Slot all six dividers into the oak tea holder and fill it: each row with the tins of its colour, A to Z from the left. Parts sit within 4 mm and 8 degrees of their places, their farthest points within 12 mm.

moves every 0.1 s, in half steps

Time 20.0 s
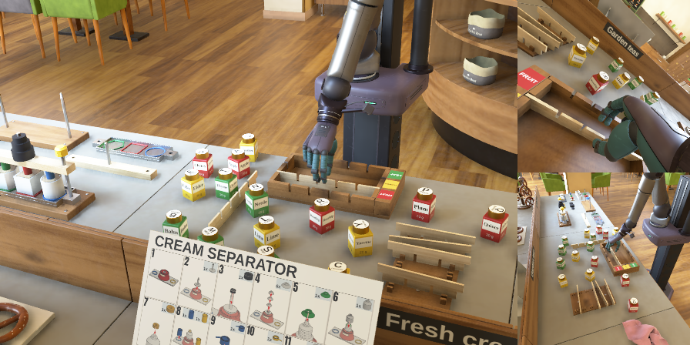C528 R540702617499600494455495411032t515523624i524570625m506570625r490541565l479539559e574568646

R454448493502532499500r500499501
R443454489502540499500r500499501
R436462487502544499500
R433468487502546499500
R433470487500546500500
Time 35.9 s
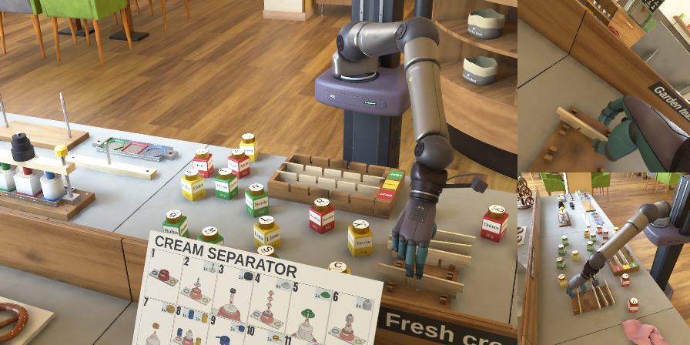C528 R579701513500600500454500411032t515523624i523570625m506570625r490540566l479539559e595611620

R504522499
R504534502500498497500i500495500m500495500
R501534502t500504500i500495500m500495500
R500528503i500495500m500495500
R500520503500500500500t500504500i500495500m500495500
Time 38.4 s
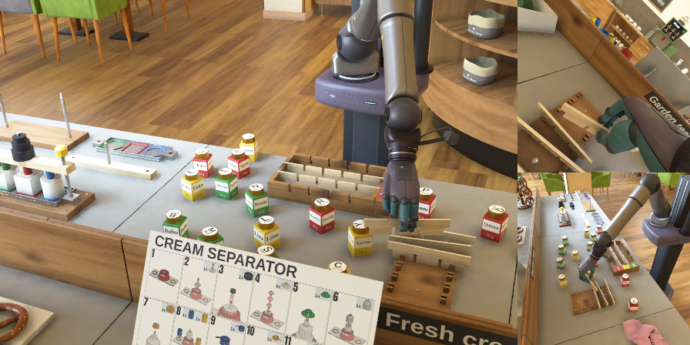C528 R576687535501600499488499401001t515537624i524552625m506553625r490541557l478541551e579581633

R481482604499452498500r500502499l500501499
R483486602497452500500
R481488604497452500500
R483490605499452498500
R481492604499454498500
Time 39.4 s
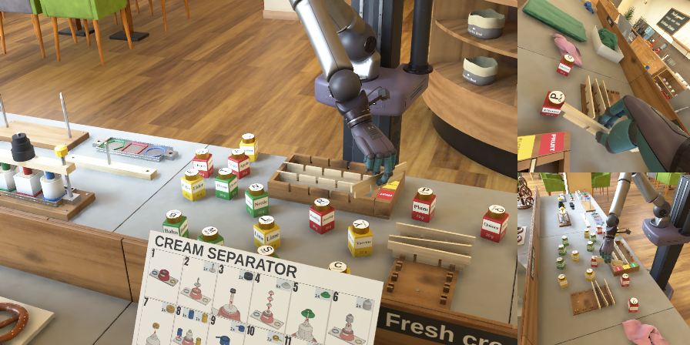C528 R569684580502600496557496418001t515537624i524552625m506553625r490543556l478542550e520575663

R479504603499454498500
R479506603499454498500
R480512602499454498500
R482518601499454498500
R484528594499456498500
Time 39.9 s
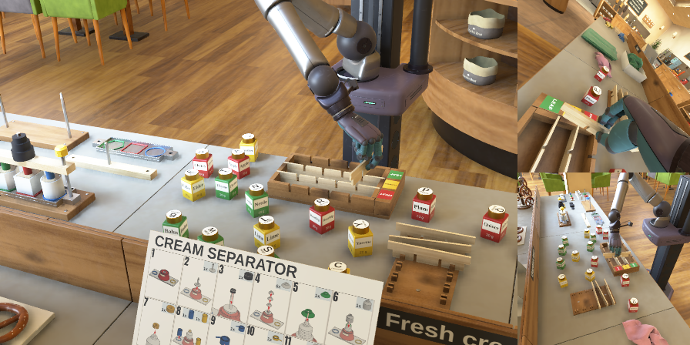C528 R565686603504600495582494443001t515537624i524552625m506553625r490543556l478542550e500587681

R486538584500462500500
R490544562500472500500
R496544538502484499500
R497532518502492499500
hold
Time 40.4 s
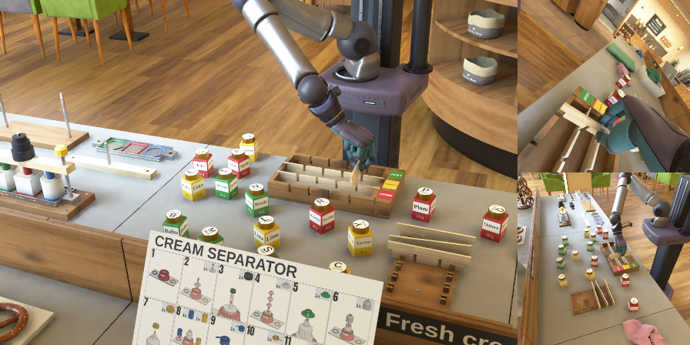C528 R563695615505600496592493460001t515537624i524552625m506553625r490543556l478542550e493598687

hold
hold
R501498502
hold
R503498500
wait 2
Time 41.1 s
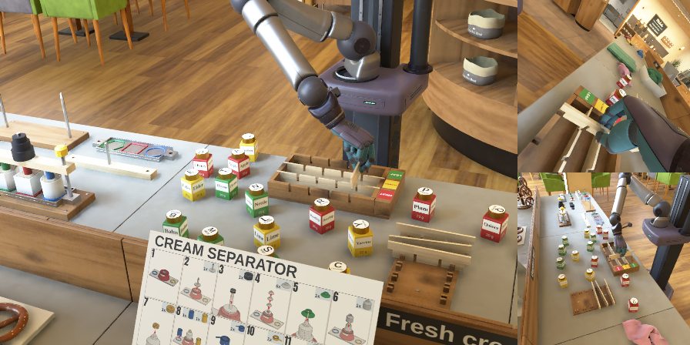C528 R563695615505600496592494461001t515537624i524552625m506553625r490543556l478542550e493598687

R500500500
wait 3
R504502502500506500500
R505508503500510500500
R505518503500510500500
R503526503
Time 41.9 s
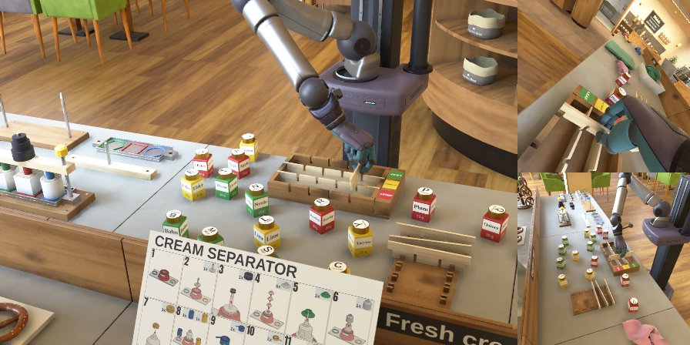C528 R563696615505600496590494457001t515537624i524552625m506553625r490543556l478542550e493597686

R501530502
R501530502
R501526502
R501520502
R500516503
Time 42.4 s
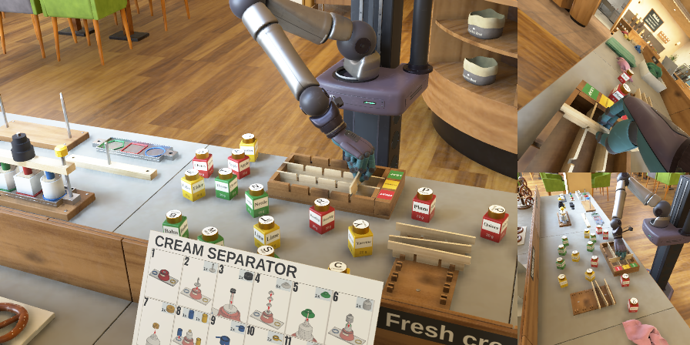C528 R563703615505600496590494456001t515537624i524552625m506553625r490543556l478542550e492601683

R500510503
hold
R500502500
hold
hold
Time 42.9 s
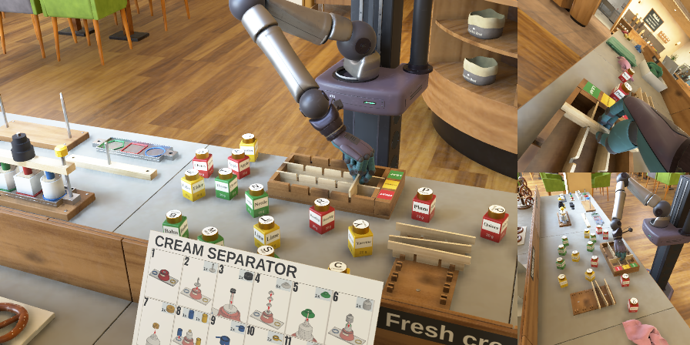C528 R563704615505600496590494456001t515537624i524552625m506553625r490543556l478542550e492601682

R501500502
Rt500512496i498494498m500495498
Rt501517493i498491496m500492496
R501498502t501518493
Rt502519493i497490496m499491496
R500498500m499492496
R500502500
R500506500
R500510500
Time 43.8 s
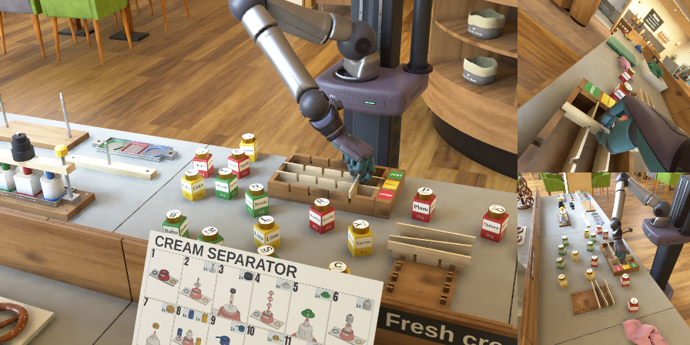C528 R563705615505600496590494456000t514537624i523552625m506553625r490543556l478542550e492602682

R500512500
R501514502
R501514502
R501516502
R501516502
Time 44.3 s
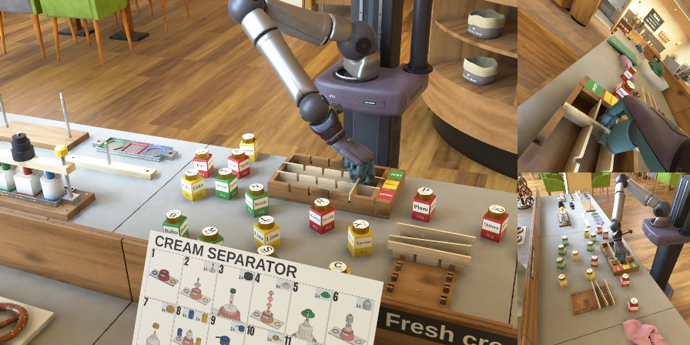C528 R563708615505600496590494456000t514538624i523552625m506553625r490543556l478542550e491603681

R501516502
R501514502
hold
R501498502
hold
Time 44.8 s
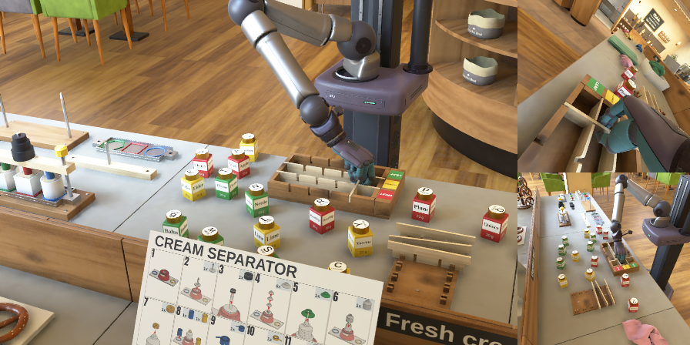C528 R563709615505600496590494456000t514538624i523552625m506553625r490543556l478542550e491604680

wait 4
R500498500t501512496i499494498m500494498
Rt500503499i500499499m500499499
R500496500t500499500i500501500m500501500
Rt500497500i500503500m500503500
R500494503t500494500i500508500m500508500r500499501l500500501
R500494503t500484500i500516500m500516500r500498504l500499503
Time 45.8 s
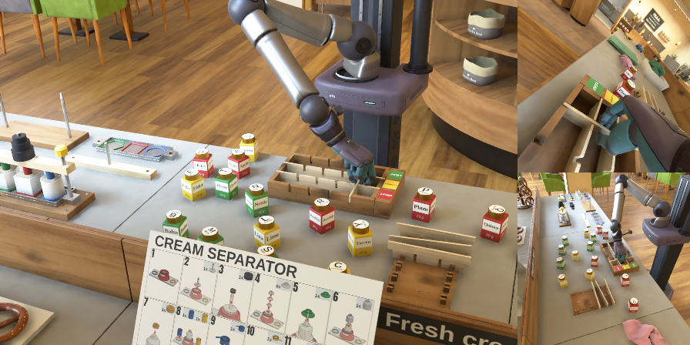C528 R563708615505600496590494456008t514534624i523556625m507557625r490543556l478542551e491604680

R501492502t501489500i500515500l501497504
R501492502t501494500i500509500r500499507l501499504
R501486502r500499505
R501476502r500500504l500500502
R505464496500504500500l500500502
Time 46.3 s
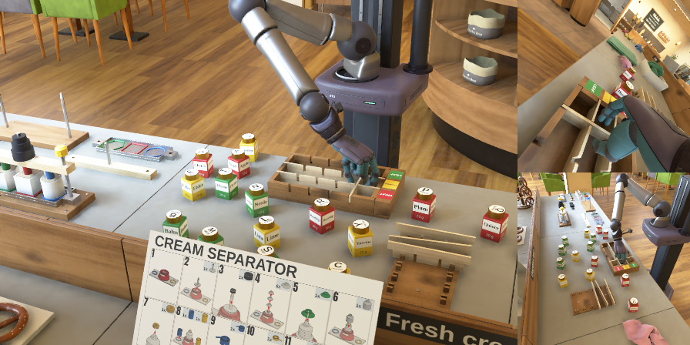C528 R563706615505600496590494456032t515523624i523570626m507571625r490541564l478540556e492602682

R508456491501510502500r500500502
R517454474501520502500l500500502
R526456459501530502500
R532464446500538500500
R535472440500542500500l501500501
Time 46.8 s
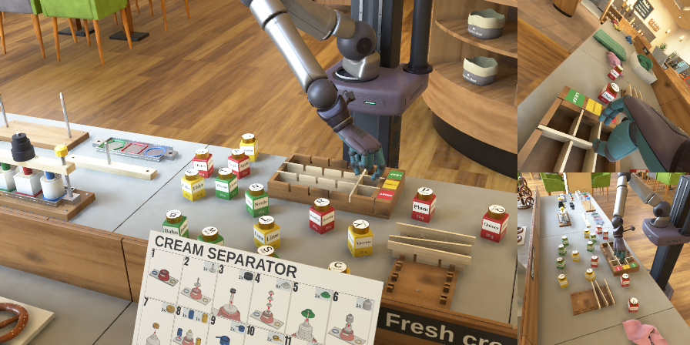C528 R567697608504600496581495442032t515523624i523570626m507571625r490541566l478540558e500590677

R537478439502544499500l501499501
R537482439503546500500
R534484439501546502500
R534486439501546502500
R534488439501544502500
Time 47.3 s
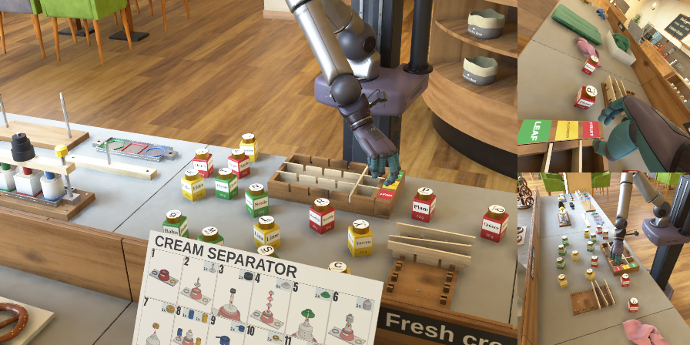C528 R575693594502600497557496418032t515523624i523570626m507571625r490540566l479539559e522574662

R537488439501544502500
R536488437500544500500
R537490439500546500500
R534492439501546502500
R535492440500546503500
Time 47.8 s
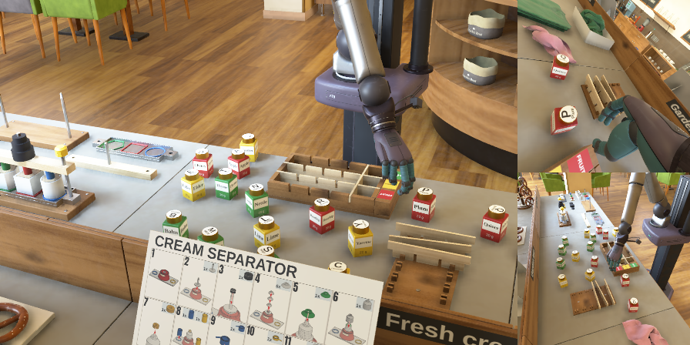C528 R582691582502600498529498404032t515523624i523570626m507571625r490540566l479539559e554566651

R535494440500544503500
R535496443501542502500
R534502444501542502500
R534504444501542502500
R534508441501544502500
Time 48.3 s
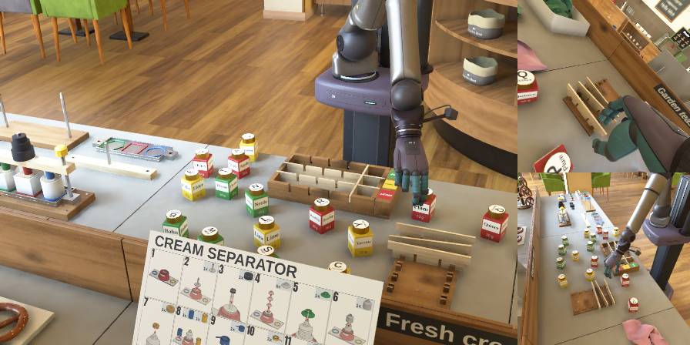C528 R590691567501600499492499400032t515523624i523570626m507571625r490540566l479539559e590569648

R535512440501544502500
R535520443500540503500e686622510
R532528448500536503500e655632508
R523536462500528503500e603612500
R512542477500518503500e557582493
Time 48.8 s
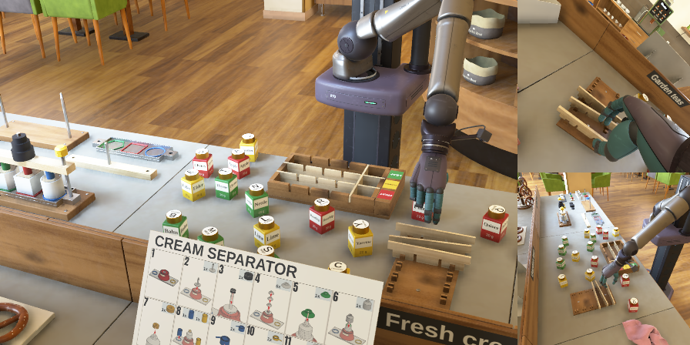C528 R597696555500600500463500407032t515523624i523570626m507571625r490540566l479539559e626592649

R503532492e525546492
Re512524495
hold
hold
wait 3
R497500503
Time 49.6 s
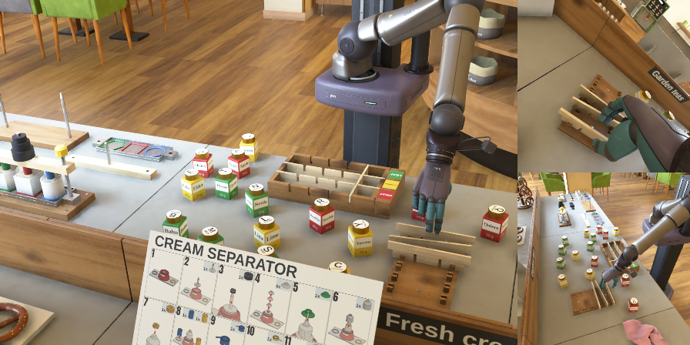C528 R598701553499600500460500408032t515523624i523570626m507571625r490540566l479539559e629598648

hold
hold
R498498504
hold
hold
R500508503499500498500t500503500i501496500m500496500
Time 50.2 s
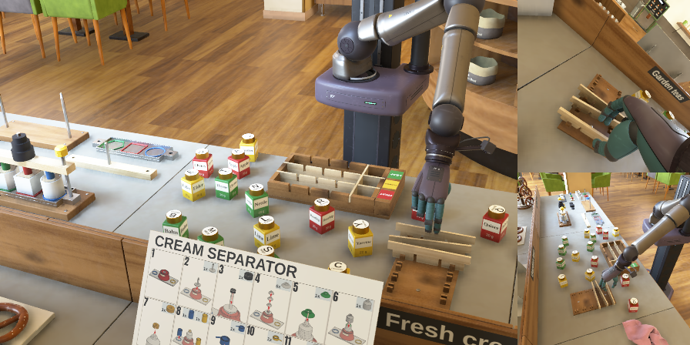C528 R597701554499600500460500408032t515523624i523570626m507570625r490540566l479539559e629598648

R501520502t500505500i501495500m500495500
R500532503i500494500m500495500
R501534502499500498500t500504500i500494500m500495500
R500528503t500504500i500494500m500495500
R498518501t500504500i500494500m500495500
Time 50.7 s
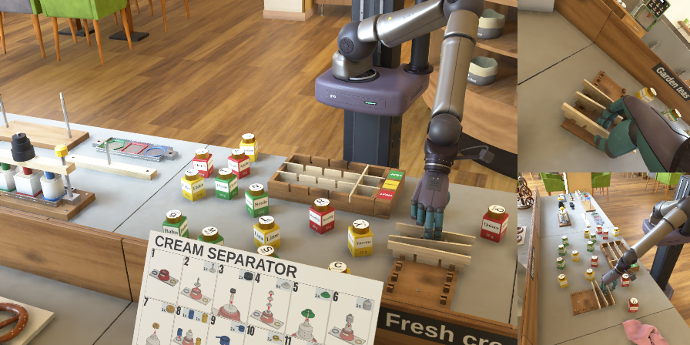C528 R598707553500600500460500408016t515530624i524561626m507562625r490540566l479539559e628600646

R500510503t500504500i500494500m500495500
Rt500504500i500494500m500495500
Rt500504500i500494500m500495500
Rt500504500i500494499m500495500
Rt499504500m500494500
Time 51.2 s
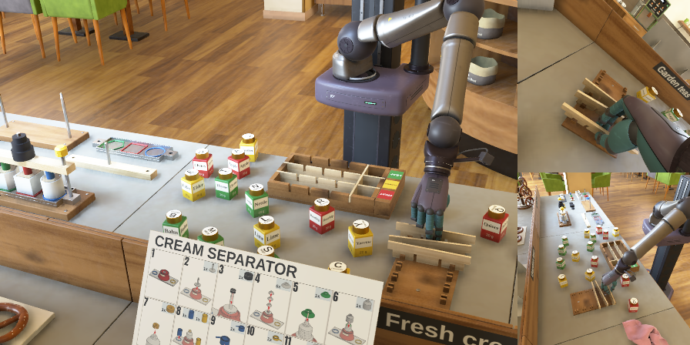C528 R598708553500600499460500408003t515535624i525553626m507554626r490540566l479539559e628601645

Rt499502500i499498499
Rt500504499i498496499m499499499
R500496503t501508497i498494498m499498497r500500498l500501498
R498492504t501512496i498492498m499496497r500500497l501500497
R498484504t501510496i498493497l501500497
R498468504t501511497i498492497m500495498r500500497l500500497
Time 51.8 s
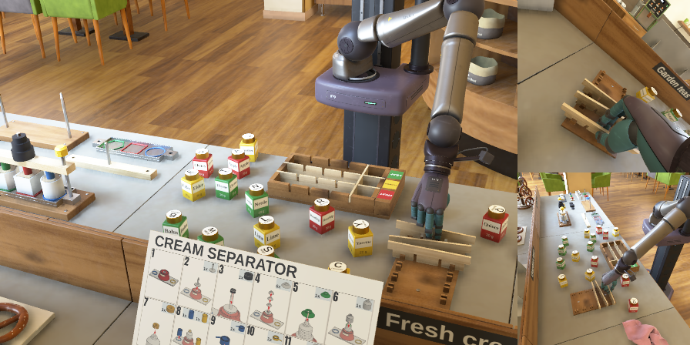C528 R598707553500600499460500408001t515537624i524552626m506553625r491540563l480539557e628600645

R498450504r499500497
R493432514500492500500l500500498
R484422524500484500500i499496498m500498499r500500497l500501498
R469428540500474500500
R459442554499466498500t503513496i500498499m500496498r500501497l500501498
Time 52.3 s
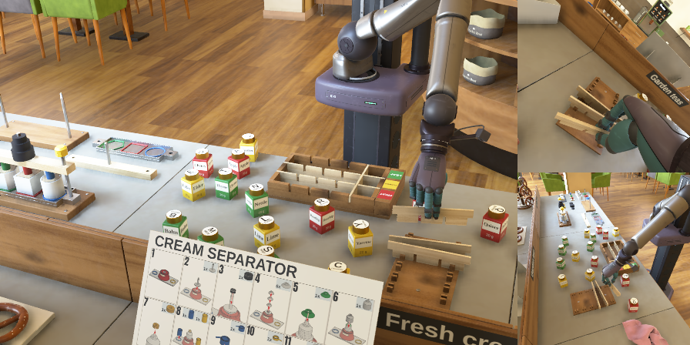C528 R595694557500600499467500406001t514535625i523549625m506553625r490540559l479540553e621586650

R456460562499460498500
R457468564499458498500
R460476561497460500500m499495498r500501499l500501499
R461480558497460500500
R462484557497462500500
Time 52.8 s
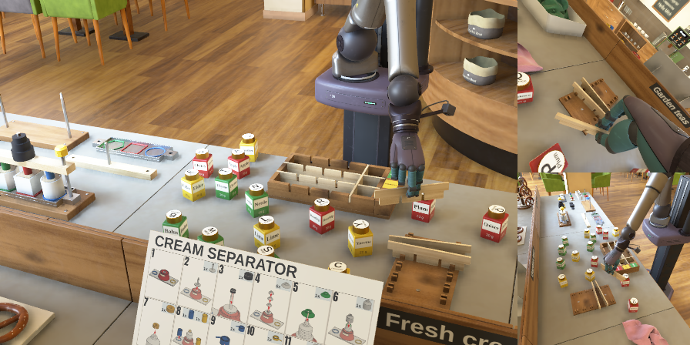C528 R587688569501600499494499400001t514535625i524549625m507553625r490541557l478541551e582565651

R462488557499462498500t504513496r499501499
R462490557499462498500
R459494560499462498500
R457494561499460498500
R456496565499458498500
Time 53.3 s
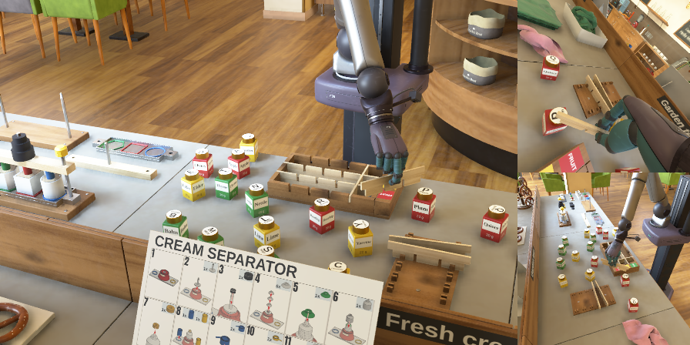C528 R577686582501600497526497403001t514535625i524549625m506553625r489542556l478542551e549563657

R454498566499456498500
R451500569499456498500
R451500569499456498500
R450500567499456498500
R451502569499456498500
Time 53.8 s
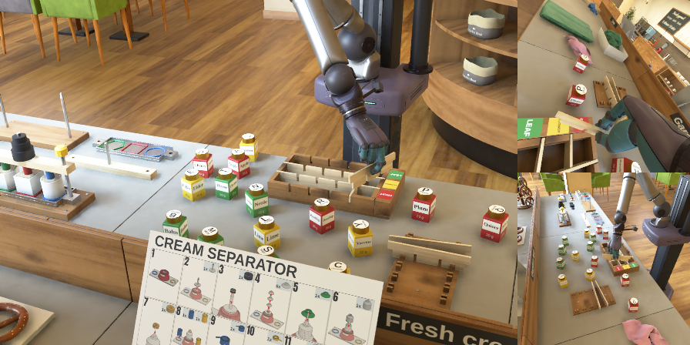C528 R568686595502600497554496416001t514535625i524549625m506553625r489542556l478542551e519571672

R450504567499456498500
R451506569499456498500
R453510568499454498500
R453514568499454498500
R454520563499458498500
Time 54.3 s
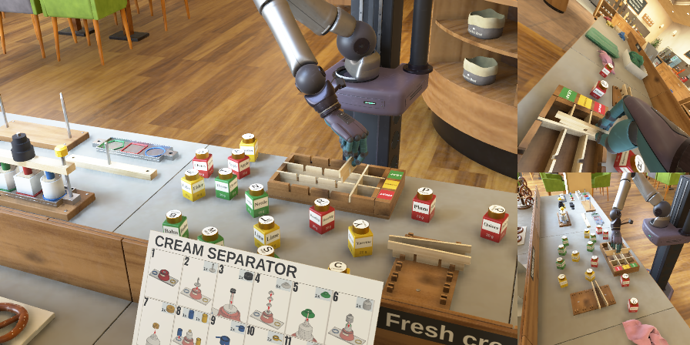C528 R557688612504600496581495442001t514535625i524549625m506553625r489542556l478542551e499586691

R459526560497462500500e462552551
R471532546498470501500
R482534531500480500500
R490528516t504514495i499499499r500501500
R497514508500496500500
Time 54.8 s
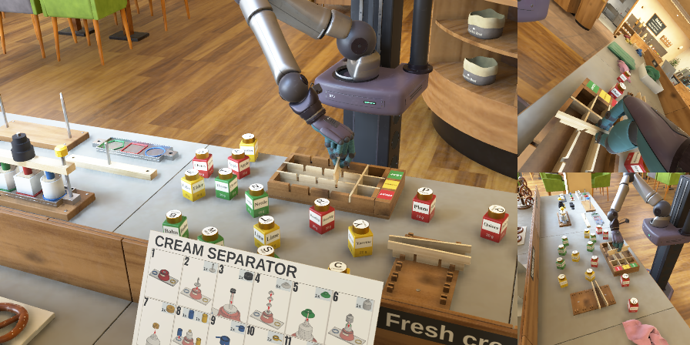C528 R550694620505600496591494460001t514535625i524549625m506553625r489542556l478542551e493596698

R500504503
hold
hold
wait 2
R503498500
hold
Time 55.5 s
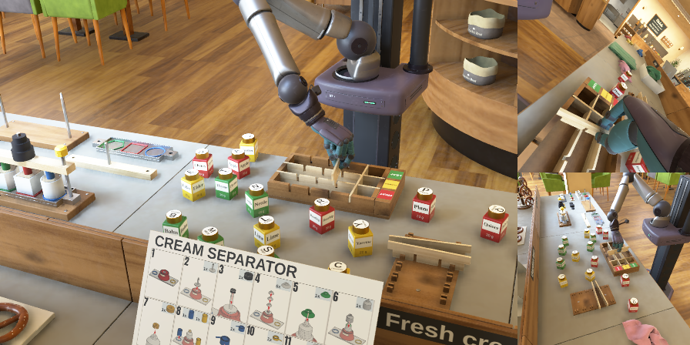C528 R550695621505600496592494461000t515536624i523550626m506553625r490543556l478542551e492596698

hold
hold
R503500500504506502500
R504502499507514502500
R506504498510520505500
R506508498508520503500
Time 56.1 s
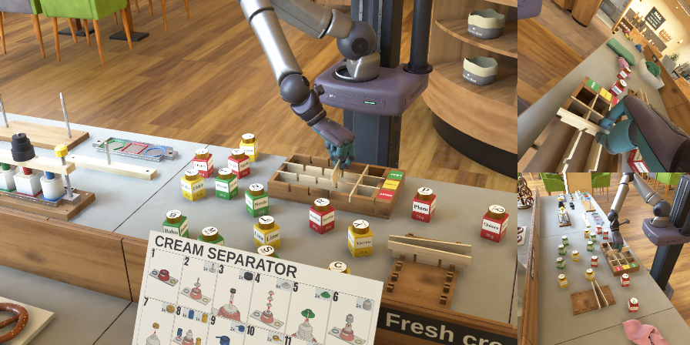C528 R551696620504600499589496454000t515536624i523550626m506553625r490543556l478542551e494593696

R504512499505514503500
R501518502
R501524502
R501528502
R501524502
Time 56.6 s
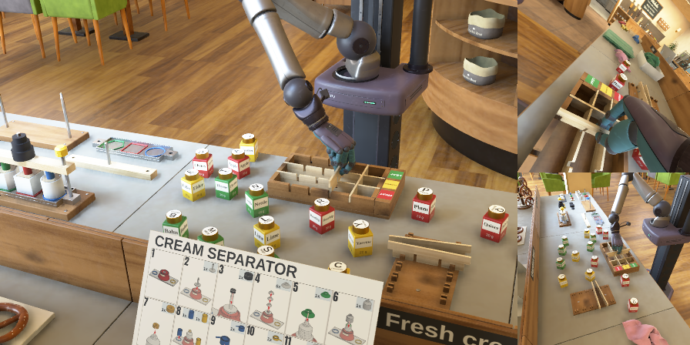C528 R551699620502600501586499449000t515536624i523550626m506553625r490543556l478542551e495593692

R501520502
R501514502
R501512502
hold
hold
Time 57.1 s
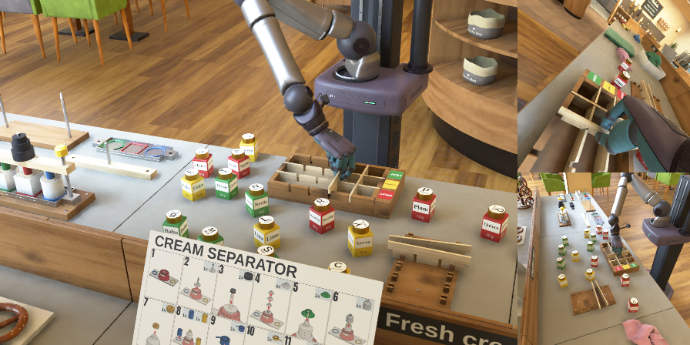C528 R551703620502600501586499449000t515536624i523550626m506553625r490543556l478542551e494595690

hold
Rt504516494i499496498m499494497
Rt504521492i499494498m499492496
Rt504522491i498494497
R498498501500498500500
R496500501500496500500i498493497m500491495
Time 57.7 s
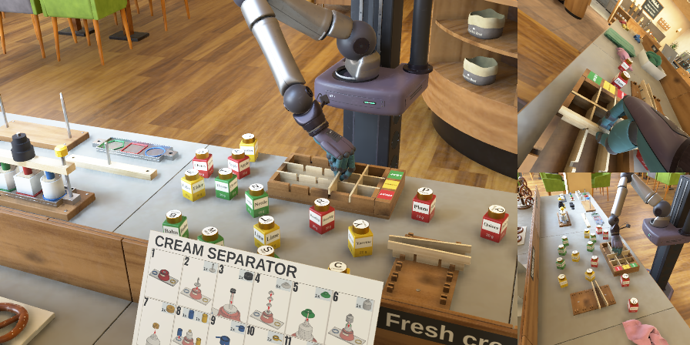C528 R551703620502600501586499450000t515537624i523550626m506553625r490543556l478542551e494595690

R497502500
R497506500
R498510501
R500512503
R501514502
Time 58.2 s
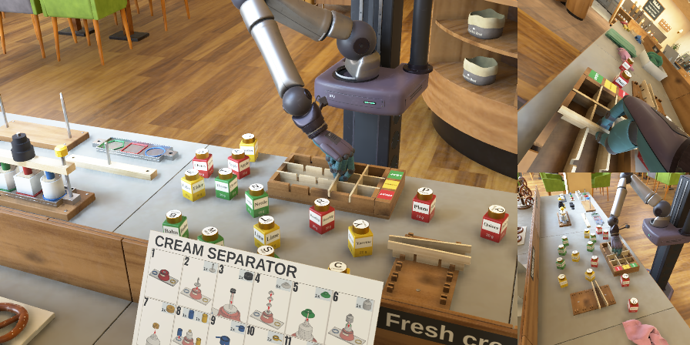C528 R550705620503600502587499451000t515537624i524550626m507552625r490543556l478542551e493596690

R501514502
R501514502
R501514502
R501514502
R501512502
